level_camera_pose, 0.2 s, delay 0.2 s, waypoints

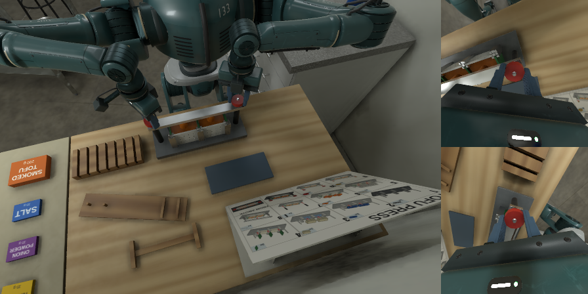R -209 526 355, 0 100 0, -73 0 68, 36. L 51 525 429, 0 100 -1, 96 0 -28, 36. Base. Camera 669, 0 89 45, 100 1 0
R448631339500600500427500568036 L513631357500600499596500472036 B500500500

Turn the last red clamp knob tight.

R448631339500600499474501596046 L513631357501600499567498426046
